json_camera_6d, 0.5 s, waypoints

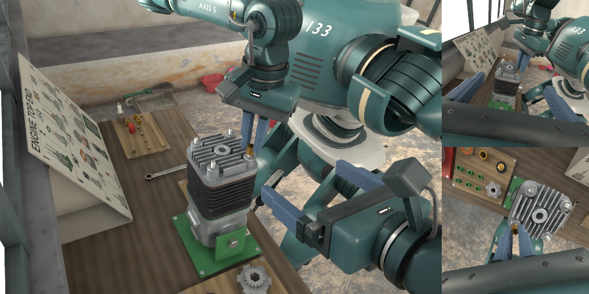R 54 -8 579, -8 78 63, -88 -35 32, 12. L 112 45 422, -46 -36 81, 89 -24 39, 110. Base. Camera 1366, 6 -77 -63
{"right": {"position": [0.054, -0.008, 0.579], "rotation": [-0.466, 0.528, -0.710, -0.881, -0.345, 0.322], "gripper": 0.012}, "left": {"position": [0.112, 0.045, 0.422], "rotation": [-0.053, -0.900, -0.434, 0.887, -0.242, 0.392], "gripper": 0.110}, "base": [0.000, 0.000, 0.000]}

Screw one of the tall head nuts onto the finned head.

{"right": {"position": [0.053, -0.005, 0.582], "rotation": [-0.757, 0.365, -0.542, -0.649, -0.511, 0.564], "gripper": 0.009}, "left": {"position": [0.111, 0.045, 0.422], "rotation": [-0.053, -0.900, -0.433, 0.887, -0.241, 0.393], "gripper": 0.110}, "base": [0.000, 0.000, 0.000]}
